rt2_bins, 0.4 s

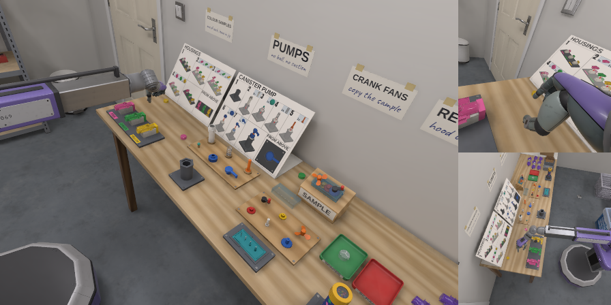R 846 -60 94, 9 33 -94, 93 30 19, 22, tips 15 20 122, 15 76 123, 6 37 87, -8 31 78, -18 32 70. Base. Camera -7 -951 745, 69 35 -63, 52 -85 10

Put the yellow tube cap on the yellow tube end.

0 158 127 122 154 142 78 196 128 128 128 128 128 128 128 128 128 128 128 128 128 128 128 128 128 128
